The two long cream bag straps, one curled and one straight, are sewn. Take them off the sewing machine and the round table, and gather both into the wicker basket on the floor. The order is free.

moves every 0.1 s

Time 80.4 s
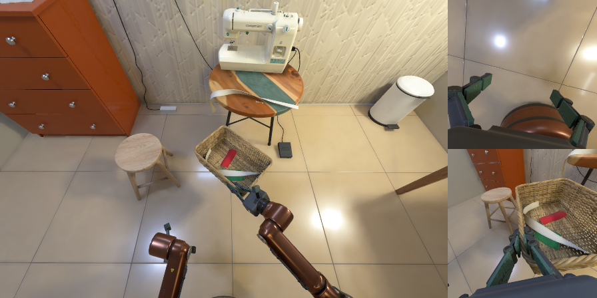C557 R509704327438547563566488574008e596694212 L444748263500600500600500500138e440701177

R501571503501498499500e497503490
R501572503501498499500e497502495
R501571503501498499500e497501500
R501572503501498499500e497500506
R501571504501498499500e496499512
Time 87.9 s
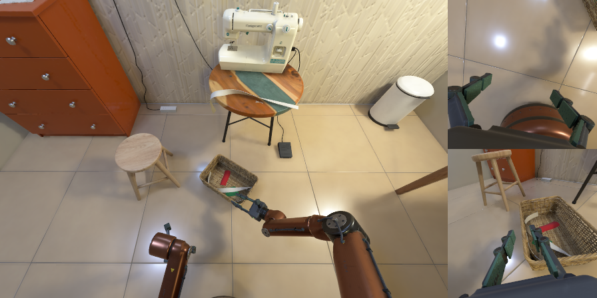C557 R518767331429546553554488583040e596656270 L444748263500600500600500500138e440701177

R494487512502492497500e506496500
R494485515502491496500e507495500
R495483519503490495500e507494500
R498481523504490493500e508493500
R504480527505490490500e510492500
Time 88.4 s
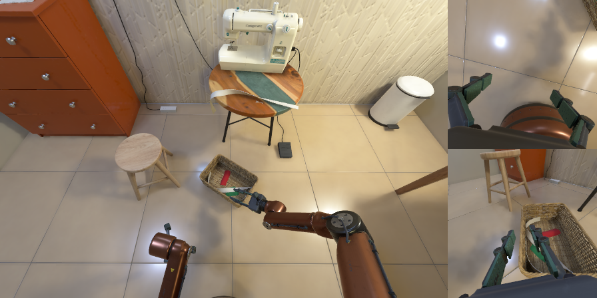C557 R516761338426549546543483589040e598654270 L444748263500600500600500500138e440701177

R510478532506490487500e511491500
R517476538507491484500e512490500
R526475545508494481500e512489499
R535472552510497478500e512489499
R543468558512500476500e513488499
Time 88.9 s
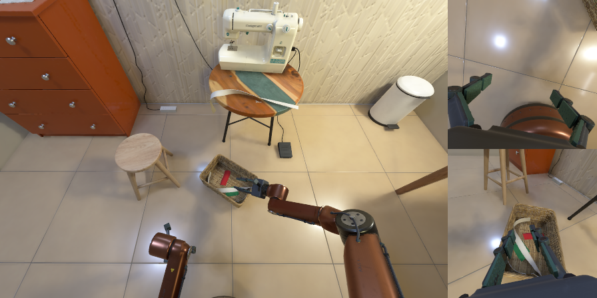C557 R523752353433561543527467590040e602650270 L444748263500600500600500500138e440701177

R552462563515503475500e514488498
R560455568517506474500e514489498
R567446571519510474500e514489497
R571438571520513475500e513489497
R575431569522515476500e513490496
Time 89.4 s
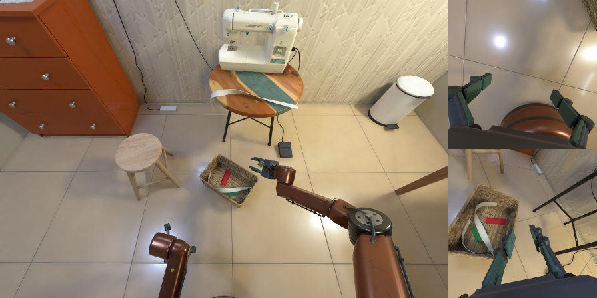C557 R546735379461569561518440578040e608645270 L444748263500600500600500500138e440701177

R575424564523516478500e512491496
R574419558524517479500e512491496
R570416550525517482500e511492496
R566416542524516484500
R559419534523515486500
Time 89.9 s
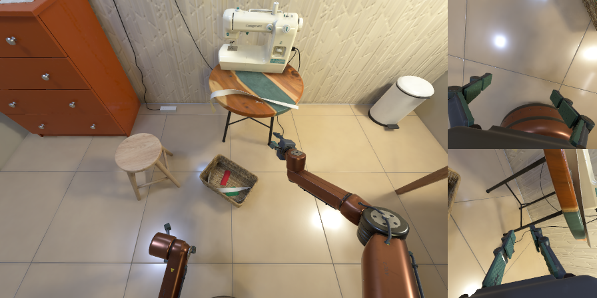C557 R575704401494552585512416552040e612640269 L444748263500600500600500500138e440701177

R551424526521513488500e507495497
R543433519519512490500e506496497
R535443513516510492500e505496498
R526456509513507494500e503498498
R518469505509505496500e502499499
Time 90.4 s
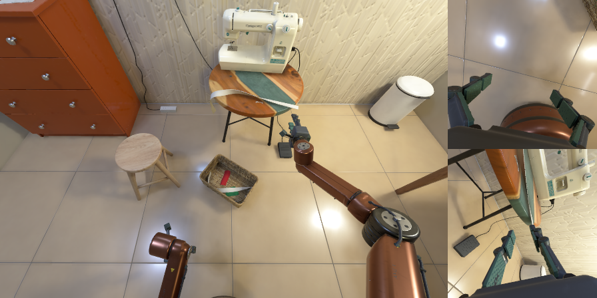C557 R592678410514530594506404529040e615637268 L444748263500600500600500500138e440701177

R510482503506503497500e501500499
R504491501
hold
hold
hold
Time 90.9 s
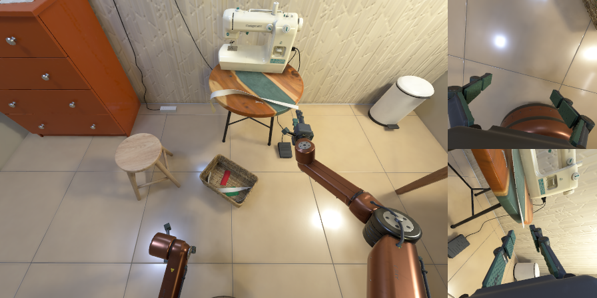C557 R594674410517524595504403524040e615637268 L444748263500600500600500500138e440701177

hold
R500500501
R502501506
R504502513500501500497
R507504523500502501500
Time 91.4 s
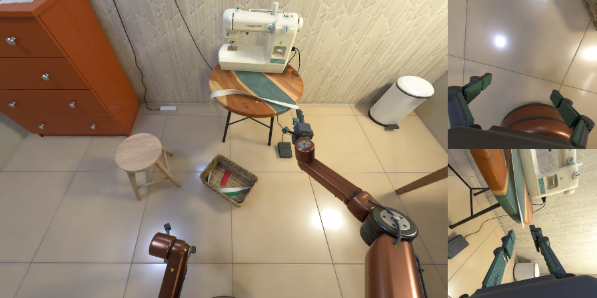C557 R595674413518524595504403524039e614638269 L444748263500600500600500500138e440701177

R508505530500502501495
R509506533500502500500
R509506531500502500497
R508506528
R506505526
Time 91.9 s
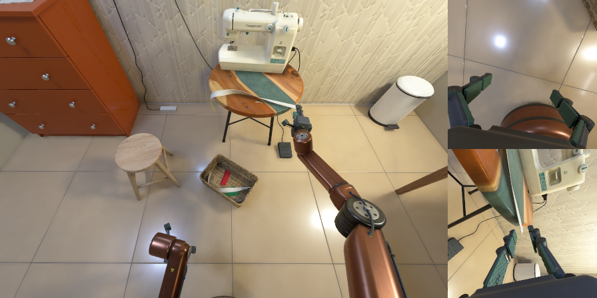C557 R599677425520524595505403523032e599641277 L444748263500600500600500500138e440701177

R503503524501500500500e449498522
R504505519500500500500e449492522
R505505511e462491516
R506504504498501500497e477494509
R504503501498501500497e489497504
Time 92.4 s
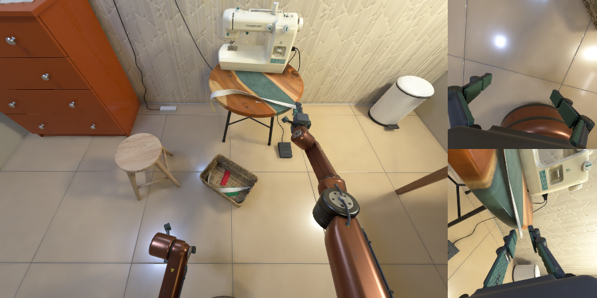C557 R600678431520524595505403523030e583640284 L444748263500600500600500500138e440701177

R501501500499501500469e495499502
Re497499501
hold
hold
hold
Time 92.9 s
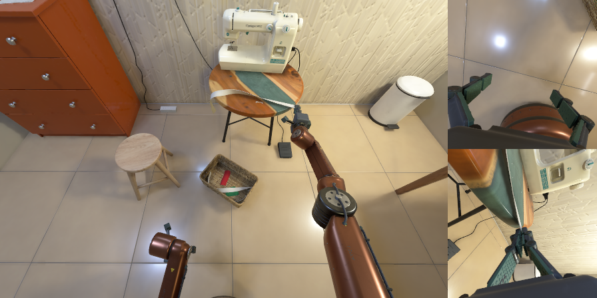C557 R600679431521524595505403523002e582640284 L444748263500600500600500500138e440701177

hold
hold
hold
hold
hold
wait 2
